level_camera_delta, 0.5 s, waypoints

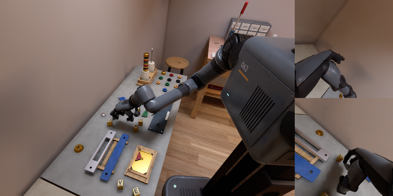R -100 599 524, -2 100 2, -96 -3 29, 25, tips 17 18 108, 27 75 109, 6 44 74, -13 40 67. L -111 230 22, -41 16 90, 88 -19 44, 96, tips 17 13 122, 29 -106 123, 6 -107 125, -18 -107 121. Base. Camera 1519, 3 65 76, 100 -5 0

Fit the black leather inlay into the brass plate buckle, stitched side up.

R450515592499486496501t500500500i499500500m500500500r500500500 L500500500 B500500500
